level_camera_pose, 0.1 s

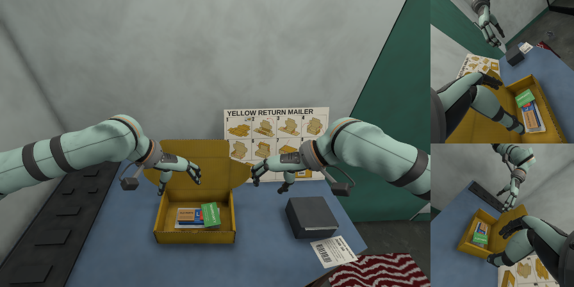R 130 384 314, -13 99 4, -93 -14 34, 45, tips 12 11 104, 17 68 106, 4 68 105. L -91 405 331, 0 100 1, -92 0 -40, 81, tips 13 10 103, 18 -88 105, 3 -89 106. Base. Head 0 35. Camera 1450, 0 63 78, 100 0 0
R533596328487599504407486534045t500500500i500500500m500500500 L477601333500600501408500460081t500500500i500500500m500500500 B500500500 E500500

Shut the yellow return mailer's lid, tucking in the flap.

R530597333489599506403488523046t500499500 L474602337498600504404500472065t500485501i500511501m500511500
